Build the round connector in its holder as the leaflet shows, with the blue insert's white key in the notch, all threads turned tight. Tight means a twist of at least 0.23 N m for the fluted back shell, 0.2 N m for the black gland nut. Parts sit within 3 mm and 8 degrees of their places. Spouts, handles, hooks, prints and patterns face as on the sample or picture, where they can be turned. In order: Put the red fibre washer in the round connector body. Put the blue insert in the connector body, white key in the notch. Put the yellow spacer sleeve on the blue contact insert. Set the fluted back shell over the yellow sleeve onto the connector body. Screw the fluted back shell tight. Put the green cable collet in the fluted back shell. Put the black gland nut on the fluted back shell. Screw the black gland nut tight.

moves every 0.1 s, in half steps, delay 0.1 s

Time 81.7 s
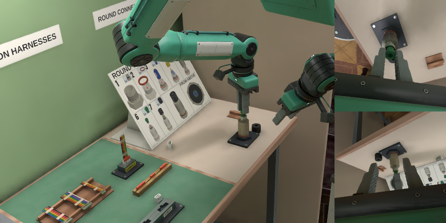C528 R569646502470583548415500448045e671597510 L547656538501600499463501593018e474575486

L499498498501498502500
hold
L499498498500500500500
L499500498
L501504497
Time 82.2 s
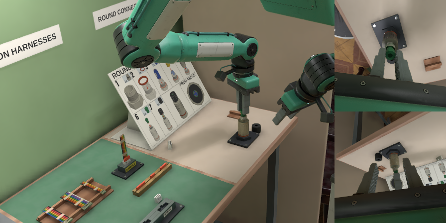C528 R569646502470583548415500448045e671597510 L547657538500600499459501591018e475576486

L501508497
L499508498
L499506498
L501506497
L501504497500500500511
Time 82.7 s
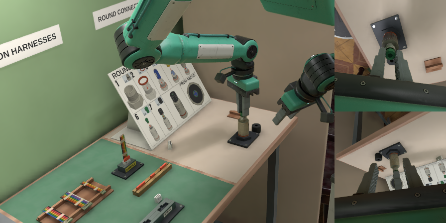C528 R569646502470583548415500448045e671597510 L547658538500600499459501591018e475577485

hold
hold
hold
L501496497500500500515
L501482497500496500500
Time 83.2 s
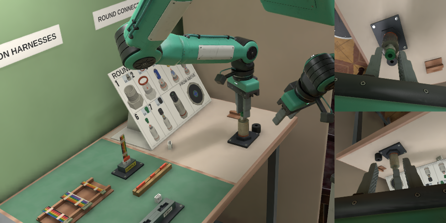C528 R569646502470583548415500448045e671597510 L547659538500600499459501591029e476577485

L503468501500492500500
L514458511500486500500
L529458521500484500500
L541478533500482500500
L548506538500482500500e554506531
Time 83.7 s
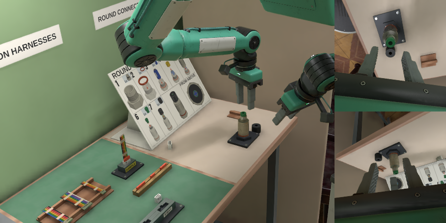C528 R569646502471583548415500448045e671597510 L551651540501600499451501587044e477576488

L542538530500482500500
L530564519500482500500
L515570508502482499500
L505560502503482501500
L501544497503486501500
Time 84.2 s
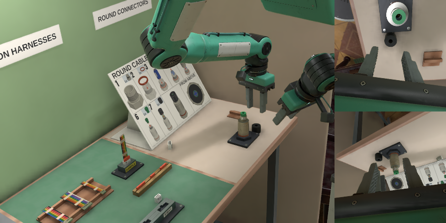C528 R569646502470583548415500448045e671596510 L560663548501600499437501577044e491581491

L501528497500490500500
L499514498
hold
hold
hold
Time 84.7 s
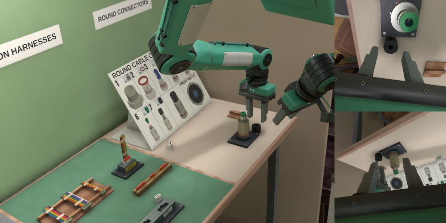C528 R569646502470583548415500448045e671596510 L560670548500600499430501572044e495584489

L498514496
L498530496
L500536496
L501534497
L498528496
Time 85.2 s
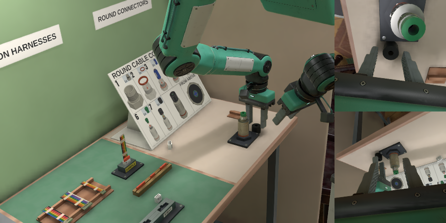C528 R569646502470583548415500448045e671596510 L560676548500600499431501572044e498585489

L498518496
L499508498
L499502498
hold
L501498497502500499478
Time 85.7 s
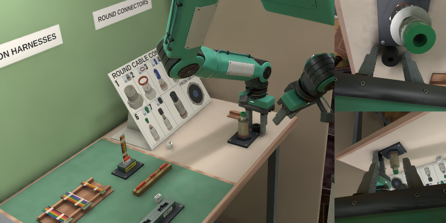C528 R569646502470583548415500448045e671596510 L560680547500600499431501572044e500586488

hold
hold
hold
hold
L499488498500500500492e493492508
L499474498500498500500
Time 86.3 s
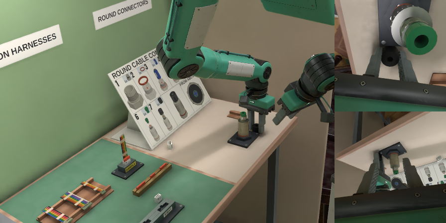C528 R569646502470583548415500448045e671596510 L560680547501600499431501572029e500586488

L499458498500484500500
L499446498500468500500
L498430496500462500500
L496418496498462501500
L493414495498462501500
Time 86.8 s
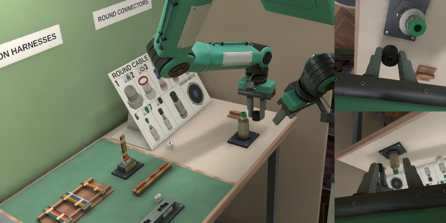C528 R569646502470583548415500448045e671596510 L560666547501600500416501554029e494585487

L491416491500462500500e469492496
L485426488500462500500
L480436483500462500500
L472458476498462501500
L464480469498462501500
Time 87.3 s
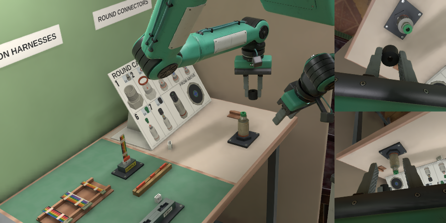C528 R569646502470583548415500448045e671597510 L556645544500600500402500520029e486584484

L463502467500462500500
L464520469500462500500
L475530477500462500500
L489534488500462500500
L497530495500462500500
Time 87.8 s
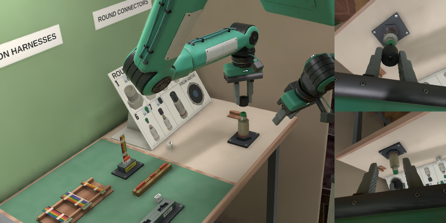C528 R569646502471583548415500448045e671597510 L547649538501600499401500484029e481588473

L500520500500458500500e517514485
L502508499500438500500e523518479
L501502497500416500500e534528469
L500500496501404502500
L501498497501402502500
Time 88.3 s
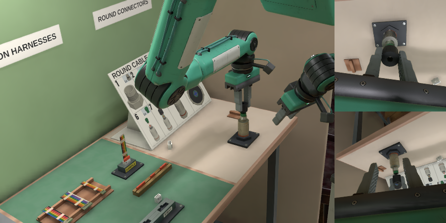C528 R569646502471583548415500448045e671597510 L547653538501600499428500430029e488594466

L501498497500402500500e549526468
L499500498500404500500
L499498498501404502500
L501498497501402502500e561520469
L501498497500402500500
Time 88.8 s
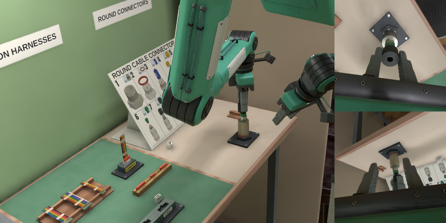C528 R569646502471583548415500448045e671597510 L547653538501600500514499401029e502602456

L499500498500410500500
L501500497501444502500
Le509500500
L499498498500498500500
hold
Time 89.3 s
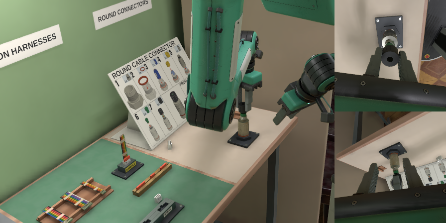C528 R569646502470583548415500448045e671596510 L547653537500600500562500422029e514604450

hold
L503502501
L504506503500502500500
L501506502500512500500
L500506500500522500500
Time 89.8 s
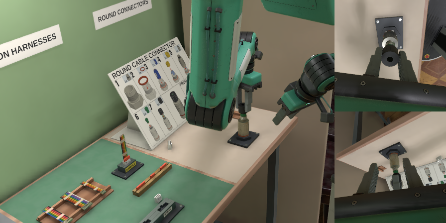C528 R569646502470583548415500448045e671596510 L548654538501600499561499421029e514604451

L499508498500526500500
L501508497500526500500
L501508497502524499500
L499506498502516499500
L499504498500496500500
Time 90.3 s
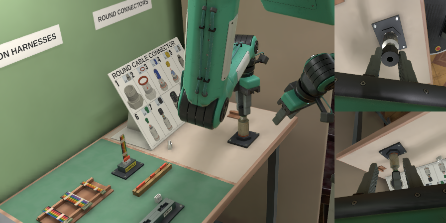C528 R569646502470583548415500448045e671596510 L548657538501600500541499409029e511604453

L501502497500474500500e512504496
L501500497500464500500
L499500498500464500500
L501500497500464500500
L501500497501464502500
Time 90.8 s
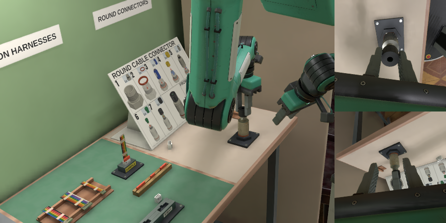C528 R569646502470583548415500448045e671597510 L547658538501600499563499422029e514604451

L499498498501464502500e539504489
L499500498500466500500e553504485
L501500497500472500500e550502488
L501502497501482502500
L499500498501492502500e519500497
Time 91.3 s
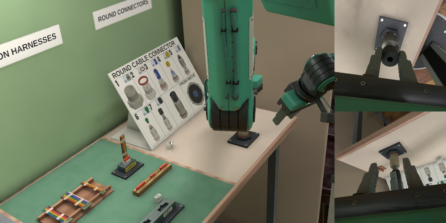C528 R569646502470583548415500448045e671597510 L548658538501600499583499445029e526605448

hold
hold
L501500497500500500500
hold
L501500497
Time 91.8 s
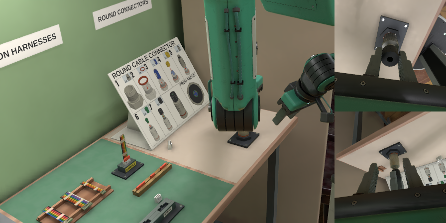C528 R569646502470583548415500448045e671597510 L548658538500600499585499447029e528605447

L501502497e516498496
L501504497e524498495
L499504498e521498496
L499502498
L501500497500508500500
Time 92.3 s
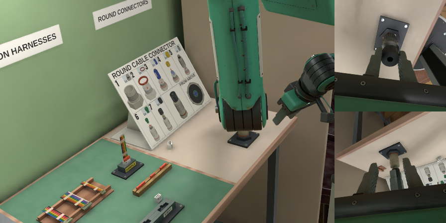C528 R569646502470583548415500448045e671596510 L548659538500600499585499447029e532605447

L499498498500546500500
L499498498501586497500
L499498498501602497500e420498520
L499498498502606499500
L499498498502606499500
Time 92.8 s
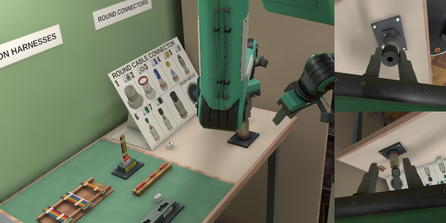C528 R569646502470583548415500448045e671596510 L548660538500600499536499407029e521605449

L499498498500606500500e426486531
L499498498500608500500
L499498498502608499500
L499498498502606499500e438476538
L499498498500606500500
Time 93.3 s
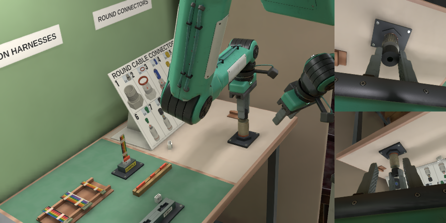C528 R569646502470583548415500448045e671597510 L548660538501600500439500421029e502601457

L500498500500606500500
L500498500502608499500
L500498500502608499500e451464545
L500498500502606499500
L500498500502606499500
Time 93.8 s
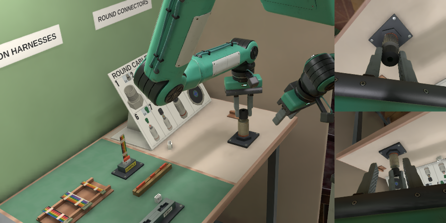C528 R569646502470583548415500448045e671597510 L547660538501600499401501511029e487593468

L500498500502608499500
L500496500503608501500
L500496500503606501500e473458545
L501496502502606499500
L501496502502608499500
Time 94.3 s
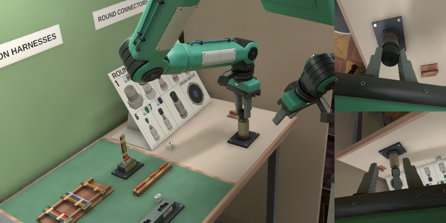C528 R569646502471583548415500448045e671596510 L547660538501600499457501590029e479583479

L501496502502608499500
L501496502504606498500
L503496501504606500500
L503496501504608500500e494456546
L503496501502608499500
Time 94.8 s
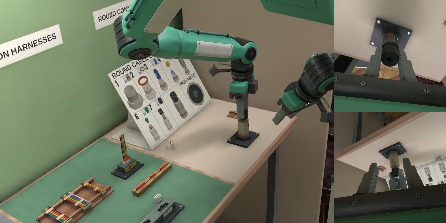C528 R569646502471583548415500448045e671596510 L547660538500600499555501583029e475572490

L503496501502608499500
L503496501504608498500
L503496501504606498500
L503496501502606499500
L503496501502608499500
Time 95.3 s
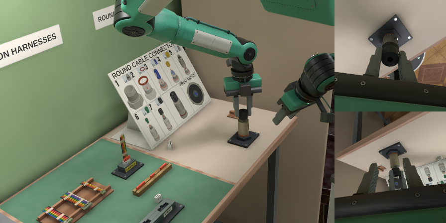C528 R569646502471583548415500448045e671597510 L547660538501600499600499496029e475561501

L503496501504608498500
L502496499504602498500
L502496499504582498500e512466528
L502496499502556499510
L503496501503528501500
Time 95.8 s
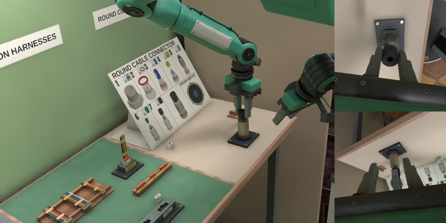C528 R569646502471583548415500448045e671597510 L547660538501600499560499420029e477551509

hold
hold
L500498496500500500500
hold
hold
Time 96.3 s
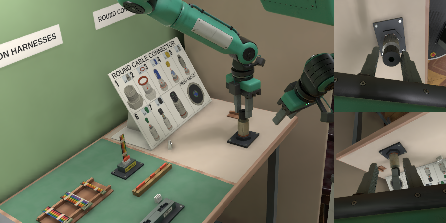C528 R569646502470583548415500448045e671597510 L548660538500600500553500415039e478549511

L501500497499454498500
L501500497499408498500
L498498496498392501500
L498498496498392501500
L499500498500392500500
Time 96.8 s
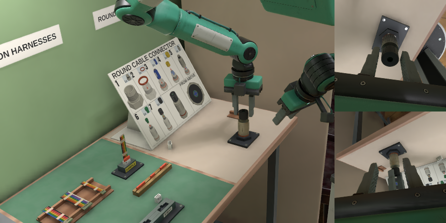C528 R569646502470583548415500448045e671597510 L548660538501600499594499465039e476555506

L499500498500392500500
L498500496498392501500e497536468
L501500497498392501500
L501498497501392502500
L498498496501392502500
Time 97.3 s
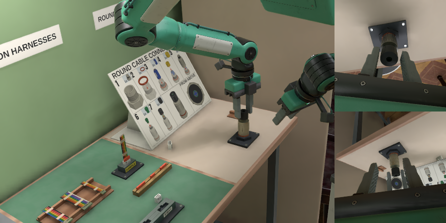C528 R569646502470583548415500448045e671596510 L548660538501600499578500563039e474566496

L501498497500392500500
L501500497500392500500
L499500498498392501500e511538465
L501500497498392501500
L501500497500392500500
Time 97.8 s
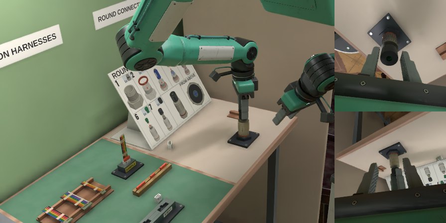C528 R569646502470583548415500448045e671597510 L547660538501600499486501599039e476577485

L501498497500392500500
L499498498500392500500e523534461
L501500497501392502500
L501500497499392503500
L501500497500392500500
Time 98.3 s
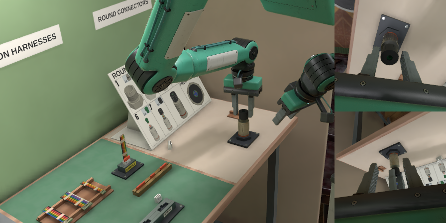C528 R569646502471583548415500448045e671596510 L548660538500600499408501539039e482588474

L501498497500392500500e536532461
L501498497500392500500
L499498498500392500500
L499500498501400502500
L501500497501438502500
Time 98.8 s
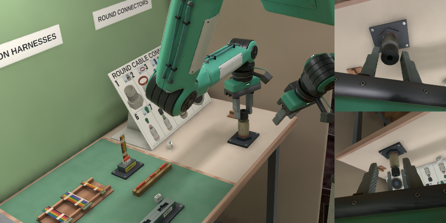C528 R569646502471583548415500448045e671596510 L547660538501600499419500441039e494597462

hold
L499498498500498500500
L499498498500500500483
hold
hold
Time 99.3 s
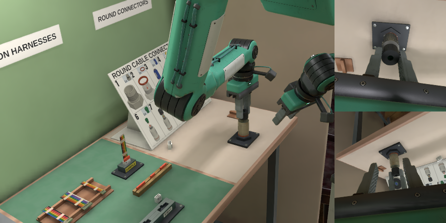C528 R569646502471583548415500448045e671596510 L547660538501600499432500427029e498600459

hold
L501498497500502500492
hold
hold
L501498497500544500500e472486521
L501498497500588500500
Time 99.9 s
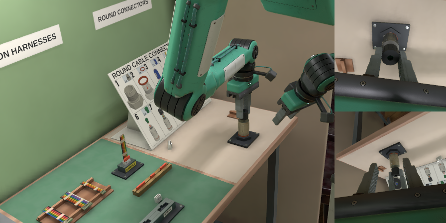C528 R569646502470583548415500448045e671596510 L547660538500600499431500428029e498600459

L499498498499602498500
L499498498499602498500
L501498497502604499500e456466542
L501498497502604499500
L501498497500604500500
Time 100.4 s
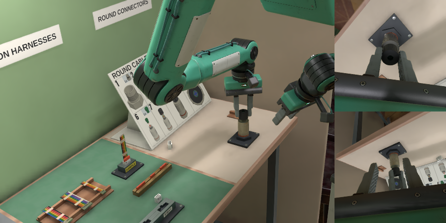C528 R569646502470583548415500448045e671597510 L547660538500600500401501511029e486592469

L501498497500604500500
L501498497500604500500
L501498497500604500500e475460544
L501498497500602500500
L499498498500602500500
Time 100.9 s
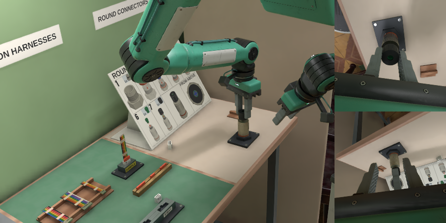C528 R569646502470583548415500448045e671597510 L548660538500600500455501589029e478582481

L499498498502604499500
L501498497502604499500
L501498497500604500500
L501498497500604500500e497456542
L501498497502604499500
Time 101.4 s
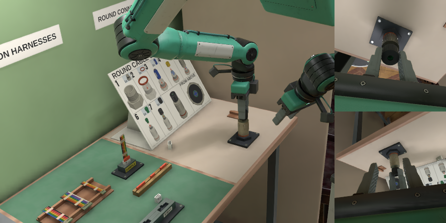C528 R569646502471583548415500448045e671597510 L548660538500600499550500587029e475572491

L501498497502604499500
L502498499500604500500
L502498499500604500500
L501498497502604499500
L501498497502604499500
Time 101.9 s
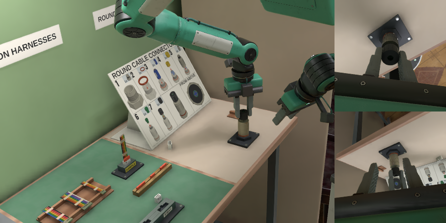C528 R569646502471583548415500448045e671596510 L547660537500600499600500505029e475560501

L502496499502604499500
L502496499500600500500
L502496499499580498500
L502496499501554497510e507476519
L501496497502528499500
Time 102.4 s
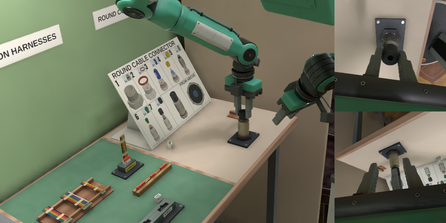C528 R569646502471583548415500448045e671596510 L547660537500600499565499424029e478551509

hold
hold
hold
L501500497
hold
hold
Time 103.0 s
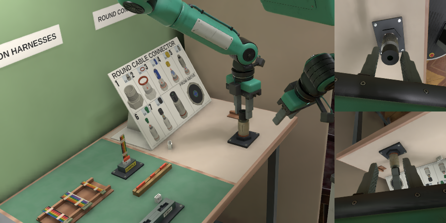C528 R569646502470583548415500448045e671597510 L548660537500600500555500417039e478549511

hold
L499498498500460500500
L499500498499418498500
L499500498500404500500
L498500496500404500500
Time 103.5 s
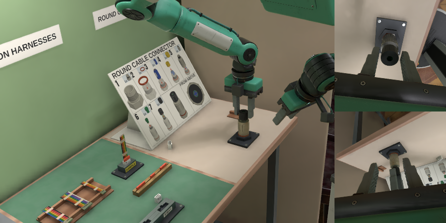C528 R569646502470583548415500448045e671597510 L548660538501600499583499444039e477552508

L499500498500402500500
L499500498498402501500
L501500497498404501500e497532472
L499500498500404500500
L500500500500402500500
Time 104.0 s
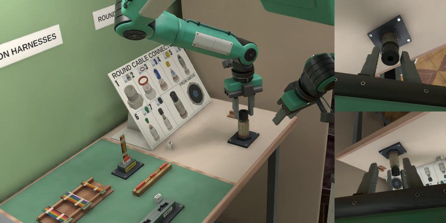C528 R569646502470583548415500448045e671597510 L548660537501600499594500533039e475563499

L499500498500402500500
L501500497500404500500
L501500497500410500500
L499500498501444502500e504516487
hold
